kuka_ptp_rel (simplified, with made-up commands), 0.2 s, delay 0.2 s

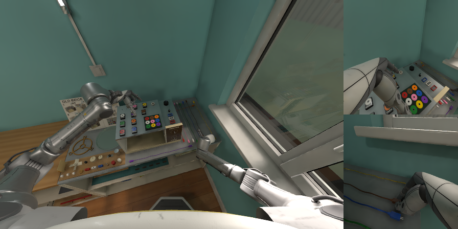R joints 19 22 -53 63 -20 -63 151, 627 -281 776, 48 13 -87, 26 -97 0, 0, tips 17 38 134, 18 61 135, 7 49 68, -11 47 60. L joints 25 49 -25 128 44 -72 66, 596 192 1177, 0 -49 -87, -100 0 0, 73, tips 9 10 133, 16 -112 134, 6 -47 80, -11 -43 71. Torso joints 940. Base. Head 0 49. Camera 133 1 1636, 66 0 -75, 0 -100 0

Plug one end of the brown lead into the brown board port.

R: PTP_REL {A1 -0.36, A2 0.40, A3 0.24, A4 1.27, A5 0.07, A6 -0.63, A7 -0.45}
R: GRIP(0.0)
L: PTP_REL {A1 0.19, A2 -0.13, A3 -0.16, A4 -0.20, A5 0.11, A6 0.09, A7 -0.20}
L: GRIP(66.4)
L: SET_thumb({thumb_x 1.0, thumb_y -5.2, thumb_z 0.9})
L: SET_index({index_x -0.5, index_y 8.2, index_z 0.4})
